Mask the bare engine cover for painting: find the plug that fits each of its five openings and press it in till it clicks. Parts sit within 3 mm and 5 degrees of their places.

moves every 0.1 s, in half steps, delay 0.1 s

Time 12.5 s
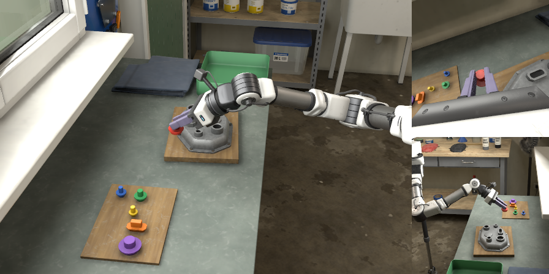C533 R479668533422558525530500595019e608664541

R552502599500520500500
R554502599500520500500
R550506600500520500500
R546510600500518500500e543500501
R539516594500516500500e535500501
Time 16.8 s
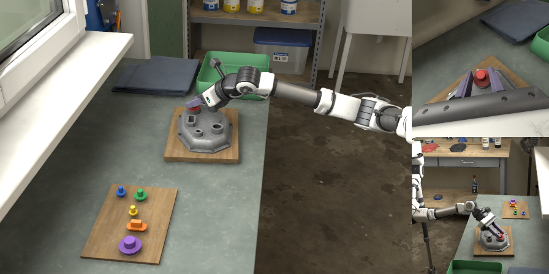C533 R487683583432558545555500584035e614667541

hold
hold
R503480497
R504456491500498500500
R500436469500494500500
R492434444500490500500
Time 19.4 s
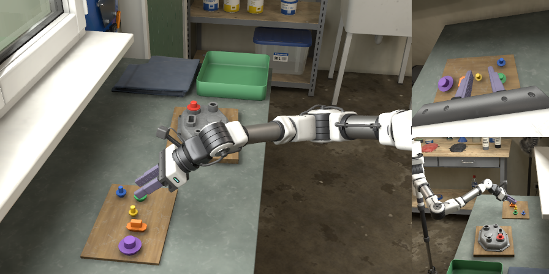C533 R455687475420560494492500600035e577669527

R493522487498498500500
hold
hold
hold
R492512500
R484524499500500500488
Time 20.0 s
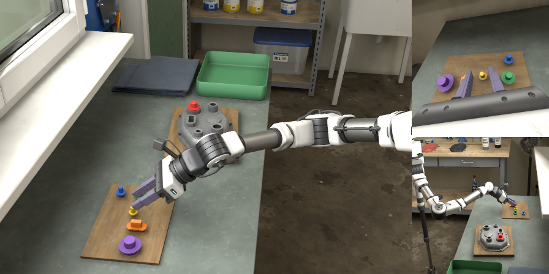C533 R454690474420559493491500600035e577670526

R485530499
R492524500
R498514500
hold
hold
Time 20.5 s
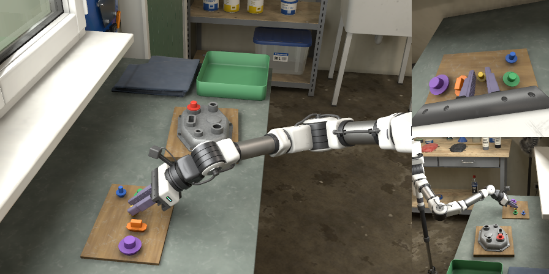C533 R452696473420559492491500600023e576673524

R500500500500500500477
hold
hold
hold
R498496500
R500478500
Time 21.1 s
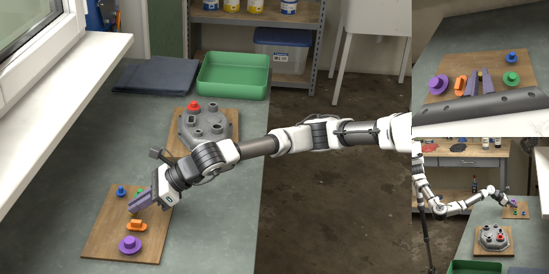C533 R452696474420559492491500600010e576673524

R500460500
R500452500
R500458500
R500474500
hold
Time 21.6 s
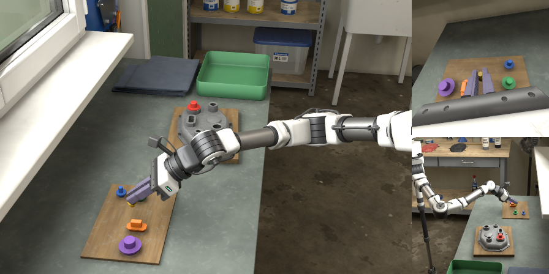C533 R452686474420559493491500600010e574668525

hold
hold
R508482510500502500500
R517462523500506500500
R529442541502508500500e518472529
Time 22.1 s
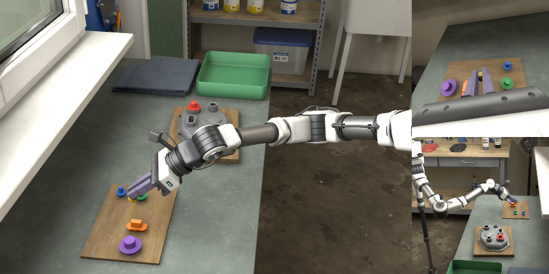C533 R453682476420559494493500600010e575667527

R538434553502510500500e528466537
R550438569500514500500
R556450580500518500500
R563474591500520498500
R568492596500520498500
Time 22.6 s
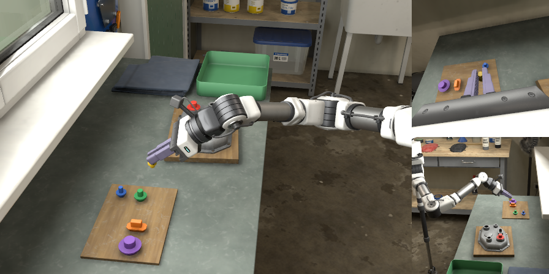C533 R465669492420559504504500600010e583662534

R568500598500520500500
R570500595500522500500e582510521
R572502595500522500500e581508517
R573502593500522500500
R575504592500522500500
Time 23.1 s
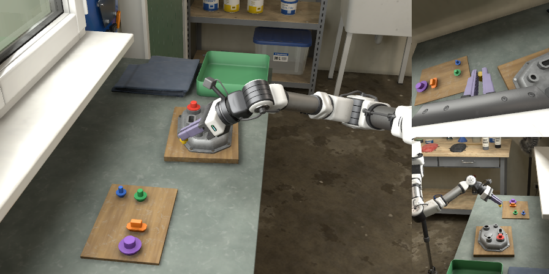C533 R484668517422559519523500597010e605665540

R575506590500522498500
R564516586500520498500
R550526579500516500500
R534526564502510500500e549510491
R522520544502506500500e532504495
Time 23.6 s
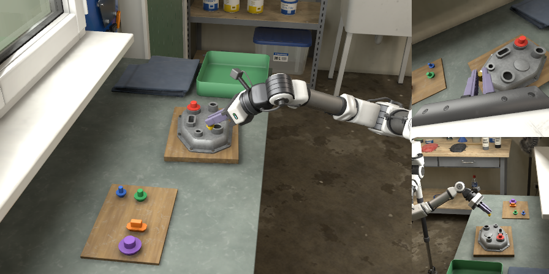C533 R501672539426559531539500592010e625670540

R509510523500504500500e514502499
R502506508
hold
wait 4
R500500498
hold
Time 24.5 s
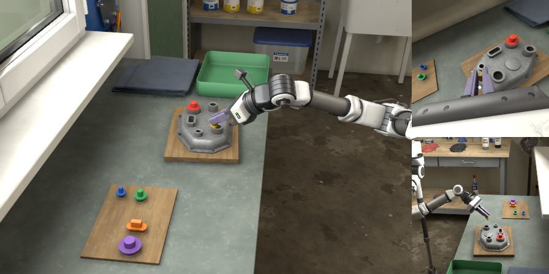C533 R503674543427559533541500591010e629671539

hold
hold
R483500508
R465502518
R450504523
R450508523
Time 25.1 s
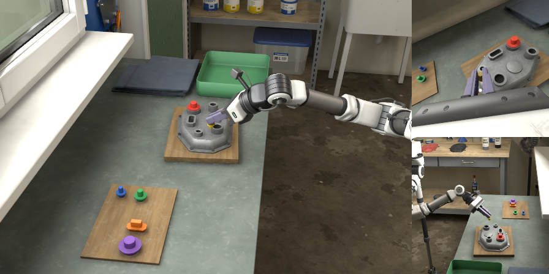C533 R498675545427560533541500591010e624669540

R463516516
R480524511
R493524504
R498520502
R500518500
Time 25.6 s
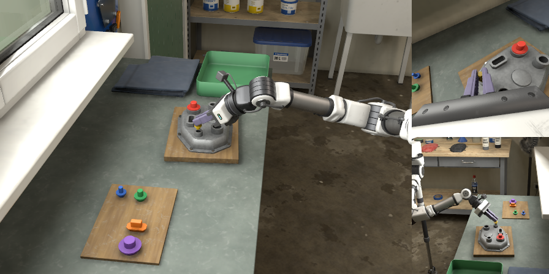C533 R491680548427559533541500591010e620671539

R500520500
R500526500499500496500
R498536500497500495500
R498546500496500493500
R498550500496500491500
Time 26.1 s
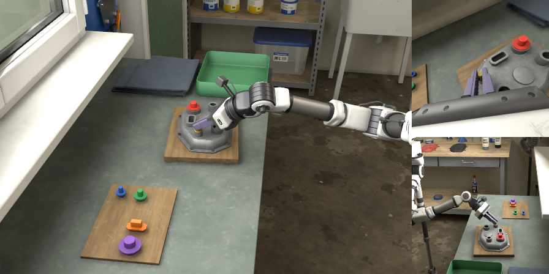C533 R491683548427559533541500591010e621673538

R498552500
hold
hold
R498534500494502491500
R498520500497502495500
R498508500497500497500e497490505
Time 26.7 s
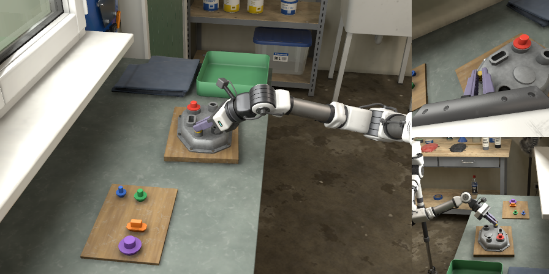C533 R491684548426559533541500591010e621674538

R498498500500500498500
R498494500
hold
hold
R500494500500500502516
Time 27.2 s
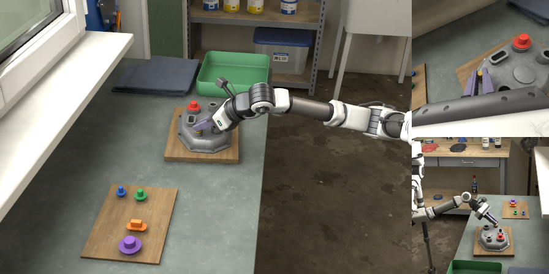C533 R491684548427560533541500591010e621672539

hold
hold
hold
hold
hold
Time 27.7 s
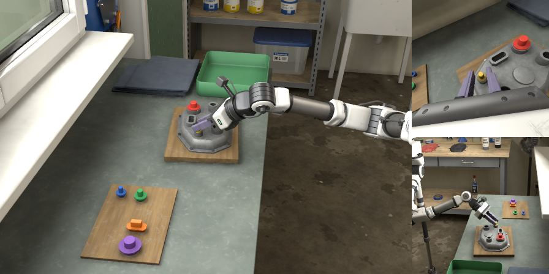C533 R491683548427560533541500591026e621672538

hold
hold
R502482500
R505460495500498500500
R502442479500490500500
R494438462500480500500
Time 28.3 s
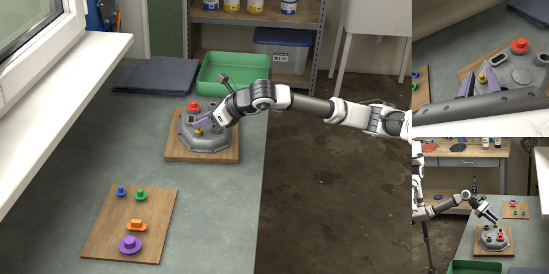C533 R492678547426560532540500592026e620669540

R483452450500472500500
R476472444500466500500
R470488439500462500500
R471494441500462500500
R473498440500462500500
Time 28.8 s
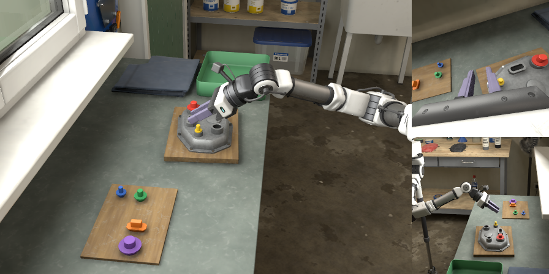C533 R487669535421560513516500599026e617663543

R472500438500462500523
R472502438500462500500
R472500438500462502500
R474500438500462502500
R474500438500462500500
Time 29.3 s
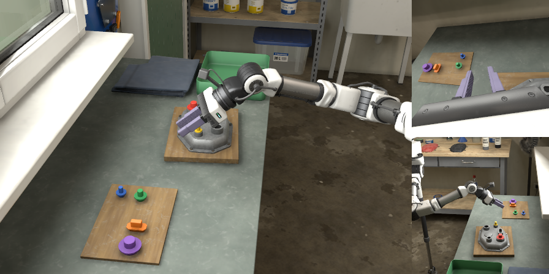C533 R479668519421559486482500598040e611660543

R474500438500462500500
R477500440500462500500
R477500440500462500500
R477500442500462500500
R479502441500462500500
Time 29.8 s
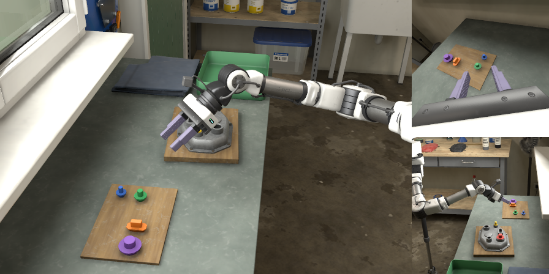C533 R472668502432559457447500585049e596658541

R480502443500462500500
R480500445500462500500
R481498449500462500500
R482500453500462500500
R482502455500462500500
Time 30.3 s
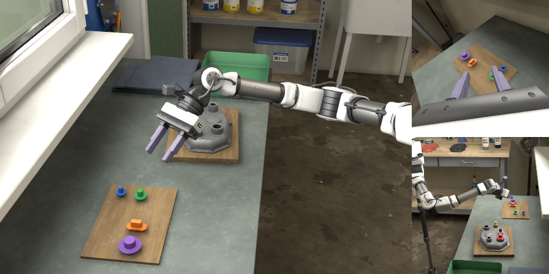C533 R467668489449559438423500564049e584657537

R481514451500462500500
R480526447500462500500
R477546442500464502500
R476562436500466502500
R478572437500472500500
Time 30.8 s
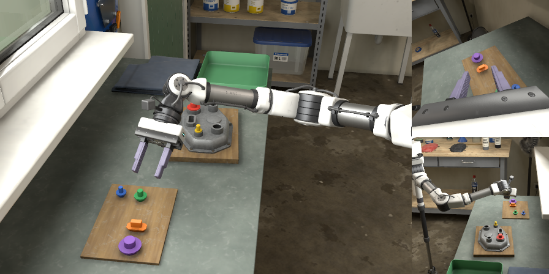C533 R461675473475559423405500531049e563656523

R480570447500478500500
R486556462500484500500
R490538473500490500500
R495518487502496500500
hold
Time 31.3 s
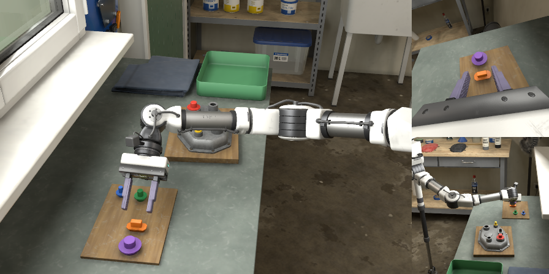C533 R457689463488559420401500515049e555657514

R500500500
hold
R500502498
R498512490500498500500
R498524482500498500488
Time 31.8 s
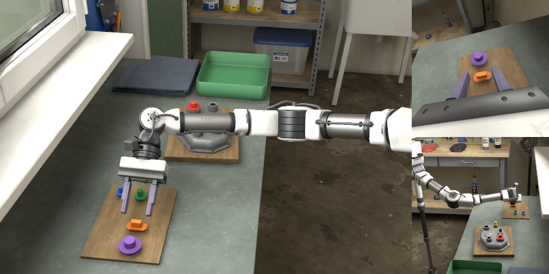C533 R457691461489559420401500514049e554658512

R501528484
R501524494
R502516498
hold
R500500500
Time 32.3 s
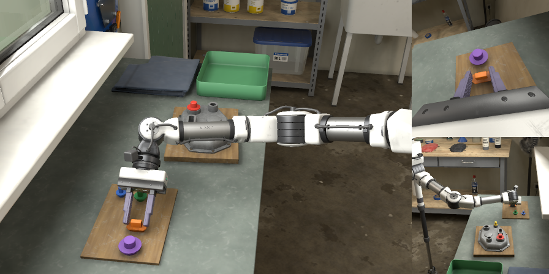C533 R457696459489559420401500514037e554660511

R498498502500500500463
hold
R500500500
hold
R500496500
R500480500
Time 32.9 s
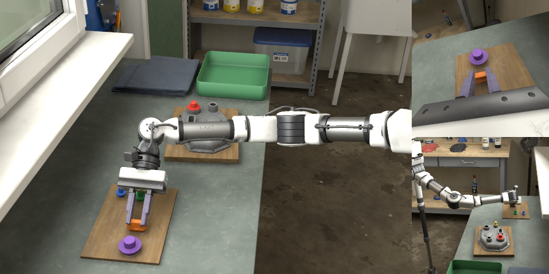C533 R457696459489559420401500514025e554660511

R500460500
R502452500
R502456500
R500474500
hold
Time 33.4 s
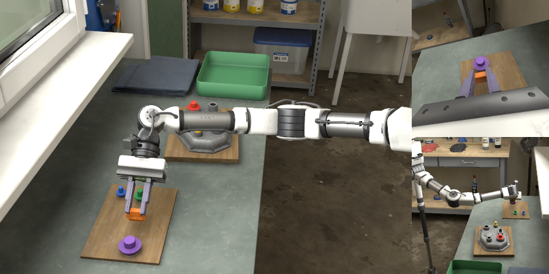C533 R457686459489559420401500514025e554656513

hold
R504484511500504500500
R509466525500510500500
R515448542500516500500
R522440555498522500500
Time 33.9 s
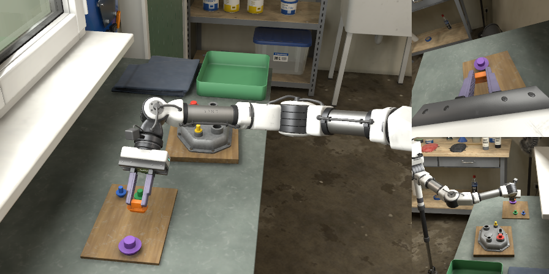C533 R459680464484559421402500520025e558655518

R527440570498528500500
R532448581500532500500
R533466587500536500500
R534482589500536500500
R534496589500536500500
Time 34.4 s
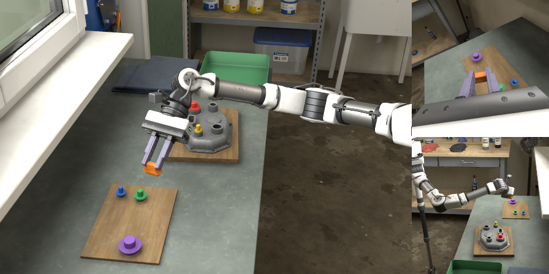C533 R466669482463559428411500546025e573655531

R532500589500536500500
R534500589500538500500
R534500591500538500500
R534500591500536500500
R534500589500536498500
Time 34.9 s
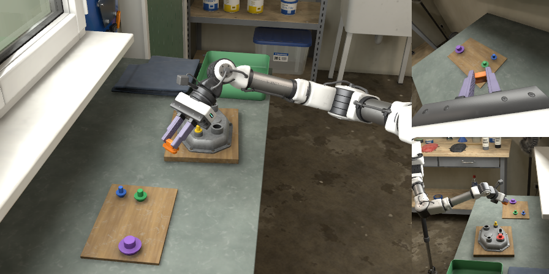C533 R476668508439559447434500575025e599658542

R534500589500536498500
R536500588500536500500
R537500588500538500500
R537500586500538500500
R538500582500536500500e557508500
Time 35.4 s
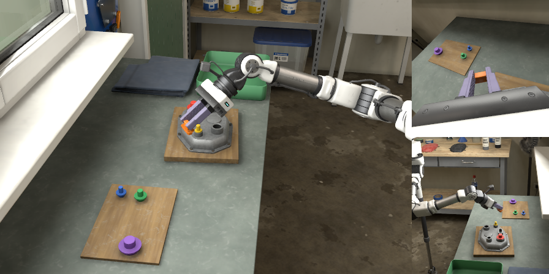C533 R486668531425559470463500593025e616659544

R538502582500536500500
R537506584500538500500
R535510587500538500500
R531516585500534500500
R526522580500528500500
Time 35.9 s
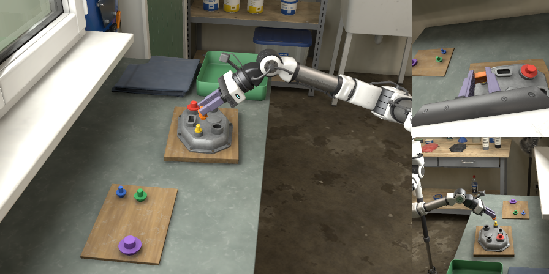C533 R495670551420559493492500600025e627660544

R516522564500522500500
R508518545500514500500
R503510524500508500500
R502504508
hold
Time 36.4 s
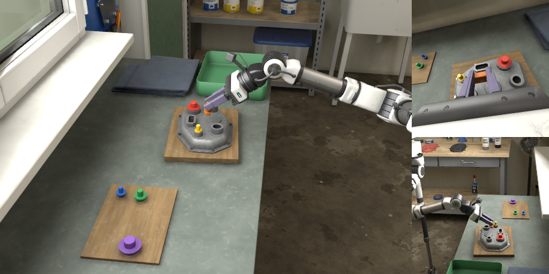C533 R498674564419559505506500600025e631662543

hold
R480502500
R457504501
R443506502
R444510504
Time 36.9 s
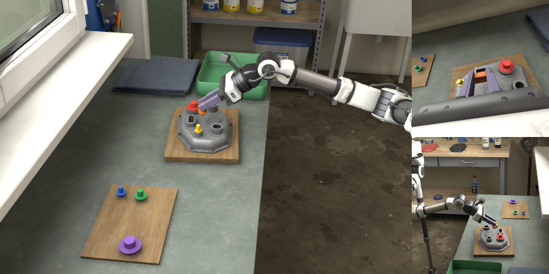C533 R491675564420559505506501600025e624661544

R460516503
R478524503
R494526501
R498522500
R500520500
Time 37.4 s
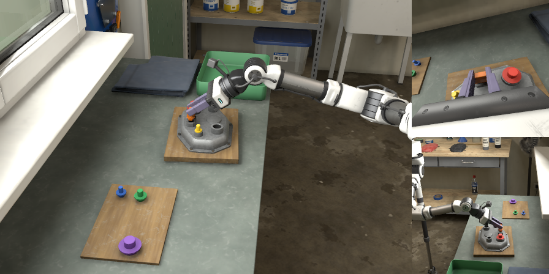C533 R485680565420559505506500600025e619662543

R500522500
R498534498499498496500
R498546498498498492500
R496556499497500488500
R496566499495500487500
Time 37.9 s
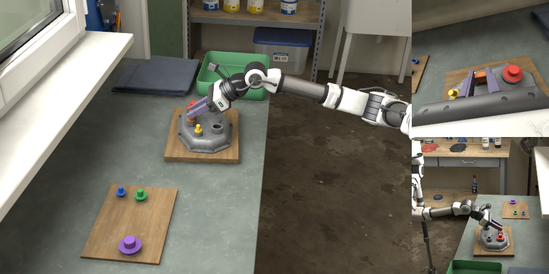C533 R485683565419559505506500600025e619664542

R498560500
hold
hold
R498542498498500490500
R498526498498500492500
R498510498501500496500
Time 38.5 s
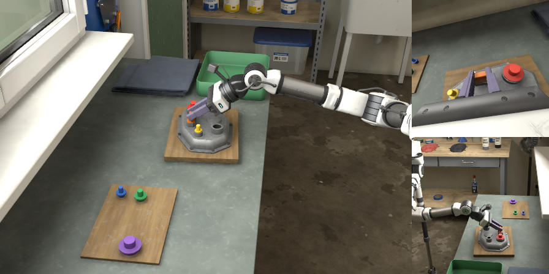C533 R485683565419559504505501600025e619664542

R498498500502500498500
R500494500
hold
hold
R500494500500500502516
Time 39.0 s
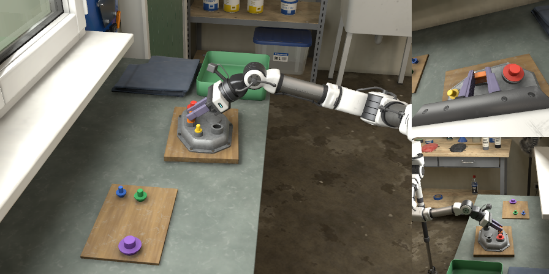C533 R485683565420560504506500600025e619663543

hold
hold
hold
R500504500
hold
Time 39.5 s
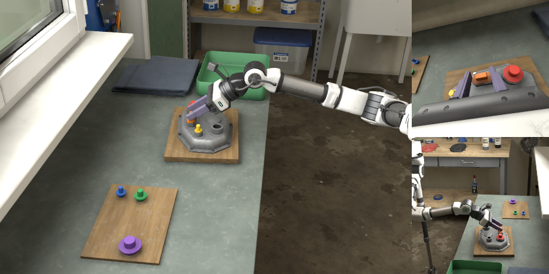C533 R485682564419559504505500600041e619663543

hold
hold
R504480499
R507458496
R502438479
R492436455
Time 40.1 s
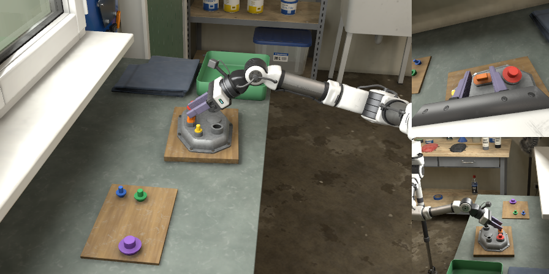C533 R486677564419559504506500600041e620660544

R476454425
R461478406500498498497
R455494397
R457500395500496500500
R459502394
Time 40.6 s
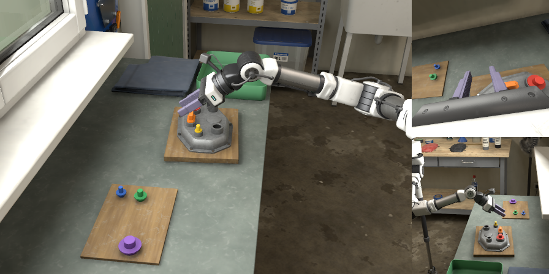C533 R478668542420560504505500600040e611657544

R459500394500498500500
R463500393500498500500
R466500391500496500500
R470506392
R473514395500498498500
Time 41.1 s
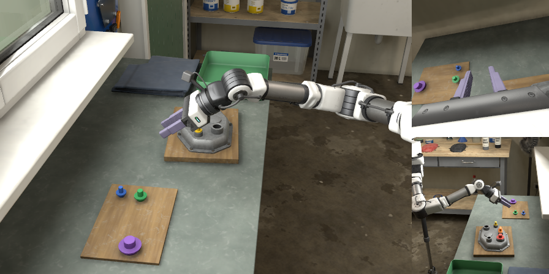C533 R467668514420559502502500600038e595659541

R474540407500498498500
R472564420
R472576436
R473574451e476534473
R480560465
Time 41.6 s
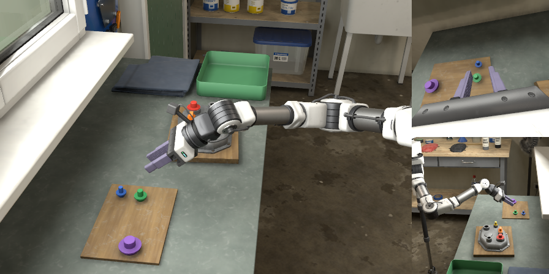C533 R460682493420560501501500600038e585667533

R487542476500498500500
R493522487
hold
hold
hold
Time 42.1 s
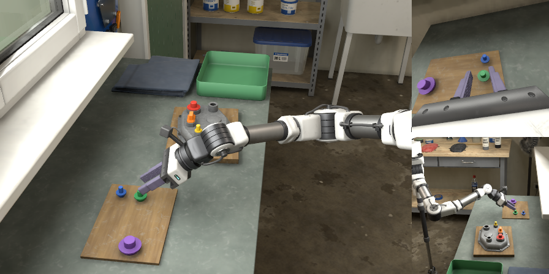C533 R457690489420560500500500600038e583669530

hold
hold
R500498502
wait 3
R492510502
R484518501
R484524501
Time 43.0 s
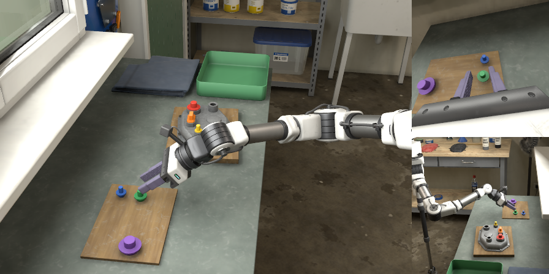C533 R457690489420560500500500600038e583669530

R488522501500500500488
R494520501
R498516500
R500510500
R500504500
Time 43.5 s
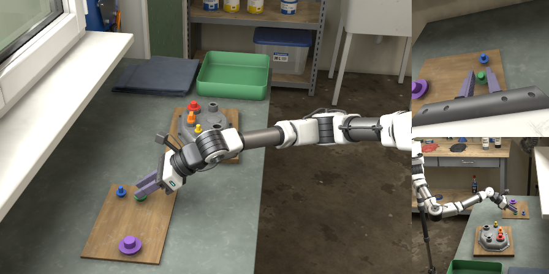C533 R454696489420560500500500600026e582671528

hold
R500500500500500500474
hold
hold
hold
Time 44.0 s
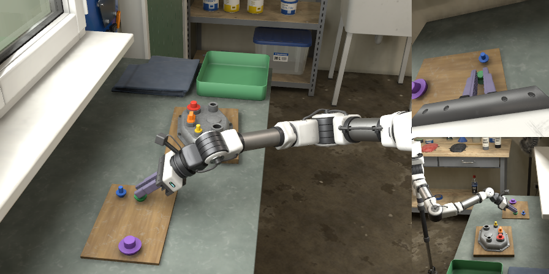C533 R454696489420560500500500600013e582672528

R500498500
R500480500
R500460500
R500452500
R500456500
R500474500
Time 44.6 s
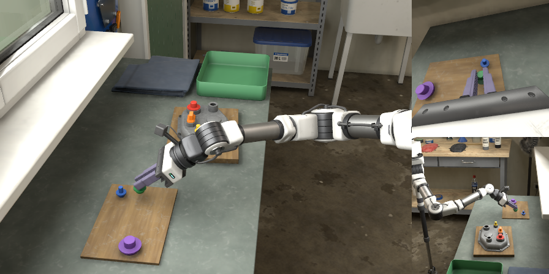C533 R454687489420560500500500600013e580667530

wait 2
R500500500
R502498502
R510482508500502500500
R520464518500506500500
R533444532500508500500e522474526
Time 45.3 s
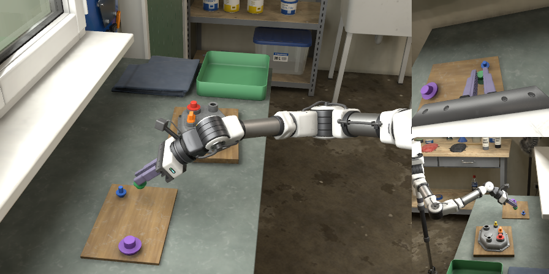C533 R456684491420560501501500600013e581666531

R544434544500510500500e533470532
R557436557500514500500e546476533
R570448567500516500500e558486530
R578470575500518500500e574500529
R582490578500520500500e583510523
